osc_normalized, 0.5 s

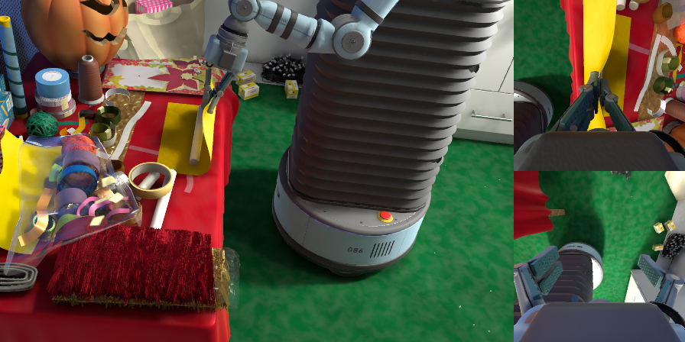R 454 -212 730, 0 0 -100, 0 -100 0, 120. L 469 366 713, 24 27 -93, 96 8 27, 1. Camera 387 1453 1465, -3 -76 -65, -99 -5 11

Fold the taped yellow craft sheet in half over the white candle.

[0.000, 0.000, 0.000, 0.000, 0.000, 0.000, -1.00, 0.340, 0.008, -0.316, -0.013, 0.131, -0.014, 1.00]
